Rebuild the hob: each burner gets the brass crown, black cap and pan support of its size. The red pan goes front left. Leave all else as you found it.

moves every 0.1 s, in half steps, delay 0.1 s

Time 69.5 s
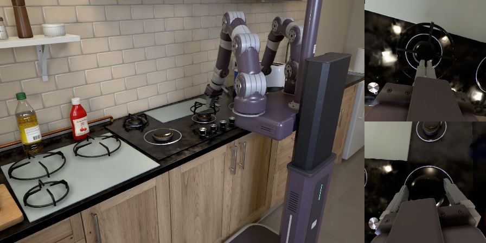C522 R592634679454582535561500579093e627526626 L535631624476593528576500565006e556518574

hold
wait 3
R498512501505500505500 L497506497
R497528503509500510500 L495516497
R499532502509500510500 L497520497
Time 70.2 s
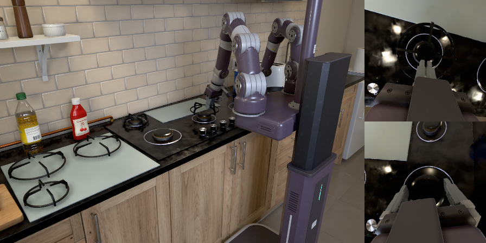C522 R592637679452580536560500580093e627527627 L535633624476593528576500565006e556518574

R502526499506500509500 L498520494
R501518496 L498522494
R502510493 L499522496
R506504492 L499518496
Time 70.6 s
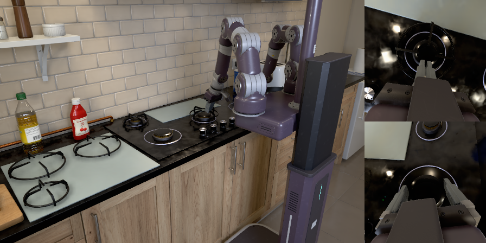C522 R592642680448576539560500580093e628535628 L534639624476593528576500565006e555523575

R508502492499500498500 L501512496
R503504495494500491500 L501506498
R498508499488500485510 L499504498500500500518
R498504499493500488500
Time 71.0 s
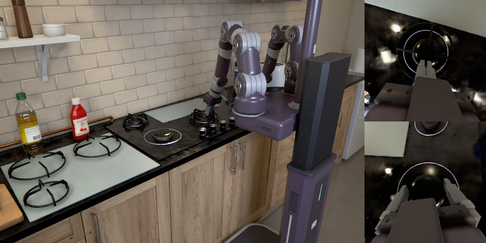C522 R593644679452580536560500580093e628535629 L534642624476593528576500565010e555527575

hold
hold
L501496496
R497498497 L501484498
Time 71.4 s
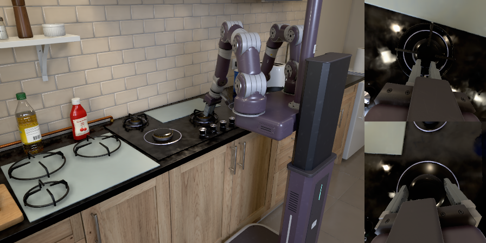C522 R593644679455582534561500580094e626534630 L534642624476593528576500565024e555527576

R495498495 L494474502
R500496500 L464474512500496500500
R502496508 L432480524500494500508
R494498508 L414490533500494500500
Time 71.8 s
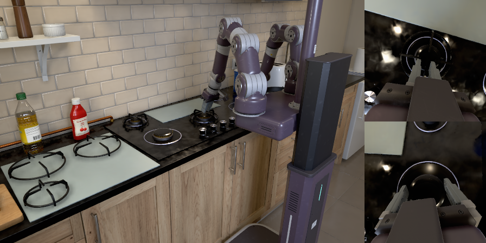C522 R592644679455582535561500580094e626534630 L529638626475593528574500567024e553524576

R485498506 L404494536501494502500
R485492506 L400492520501492502500
R489482505 L397490503501490502500
R489472499 L398488484502490501500
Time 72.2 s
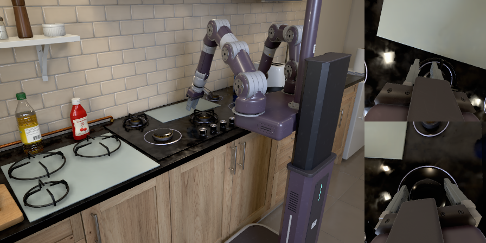C522 R590643682455582534561500580094e625534631 L508637632474593526571500571032e541526581

R486466493498498499500 L399488471502492501500
R463470487492498494500 L398490461
R439480479487498489460 L404492457501500502500
R423490475484498486460 L412494455499502502500
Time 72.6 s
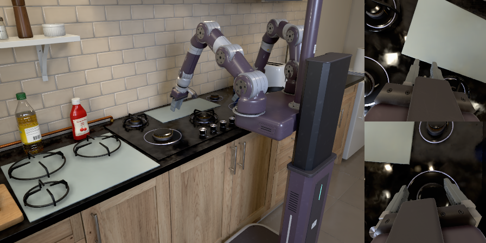C522 R583637680458585531560501580094e622529630 L486635625473593526567499574032e529528576

R417494475483496484460 L420494455
R425496476486496485476 L433494460500502500500
R439496481491500488500 L448494466
R446494483491500490500 L456494468
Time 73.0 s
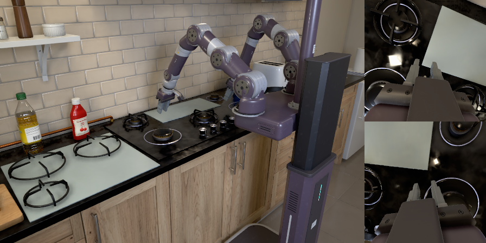C522 R566637675468593519558503581031e606523634 L469635617474593526568499573032e519529569

R446494485491500490500 L459494470
R437494482490500486500 L447494462
R423492475489502480500 L431494452
R415494467488504476500 L428494447
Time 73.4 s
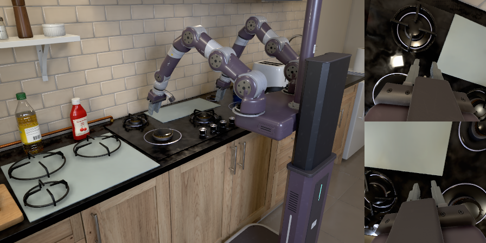C522 R552636670478597512558503581031e595524632 L458634609473593526569499573032e514531564

R411494462489504476500 L430494448499502502500
R406492457494506485500 L444494459
R403492455504508499500 L466494472
R403492455511506511500 L485494483
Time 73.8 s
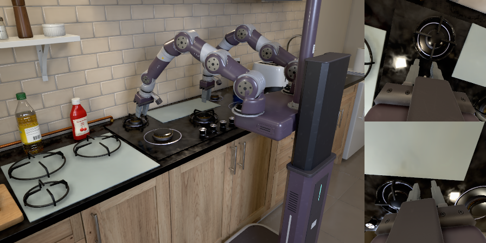C522 R531635662493600507562499578031e582534627 L443633599473593526570500572032e506535558

R407492452514506515500
R404492449513508517500 L502498499
R404492449513510519500
R408492450513510517500
